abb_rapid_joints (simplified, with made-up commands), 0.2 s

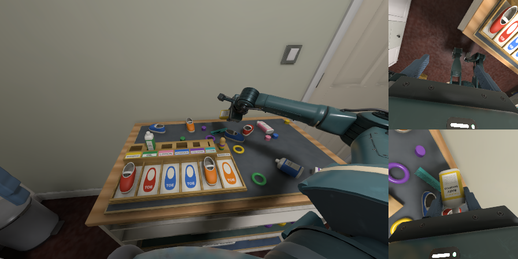R joints 78 75 -78 104 -131 65 -16, 558 -452 138, 66 -27 -70, 54 -49 69, 48. L joints 119 62 -89 123 117 -104 66, 329 237 251, 0 0 -100, 0 -100 0, 110. Torso joints 330. Base. Camera 109 -37 464, 73 -35 -59, -43 -90 0
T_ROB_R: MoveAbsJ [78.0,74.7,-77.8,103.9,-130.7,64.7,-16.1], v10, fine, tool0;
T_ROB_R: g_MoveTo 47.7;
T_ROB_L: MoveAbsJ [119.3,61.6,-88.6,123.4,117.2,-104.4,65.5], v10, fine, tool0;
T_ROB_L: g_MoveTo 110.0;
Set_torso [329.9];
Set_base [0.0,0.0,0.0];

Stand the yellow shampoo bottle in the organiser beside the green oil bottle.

T_ROB_R: MoveAbsJ [78.9,66.6,-77.9,105.2,-134.0,71.0,-24.5], v400, fine, tool0;
T_ROB_R: g_MoveTo 41.2;
T_ROB_L: MoveAbsJ [119.2,61.7,-88.6,123.5,117.1,-104.3,65.5], v10, fine, tool0;
Set_torso [331.0];
Set_base [-0.1,0.0,0.0];
